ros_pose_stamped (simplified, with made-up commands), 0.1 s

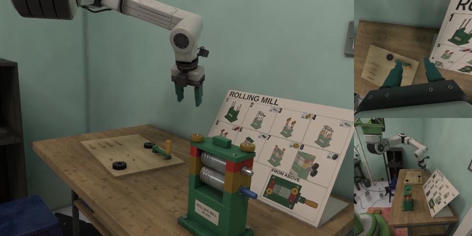R 758 -224 234, 46 -4 -89, -30 -95 -12, 57. Base. Camera -203 -350 393, 96 17 -23, 18 -98 4
pose: {position: {x: 0.7585, y: -0.2236, z: 0.2338}, orientation: {x: -0.958, y: 0.161, z: -0.236, w: 0.021}}
gripper: {position: 0.0569}
base: {forward: 0.0000, left: 0.0000, turn_left: 0.000}

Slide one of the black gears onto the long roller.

pose: {position: {x: 0.8065, y: -0.1878, z: 0.2145}, orientation: {x: -0.954, y: 0.090, z: -0.285, w: 0.021}}
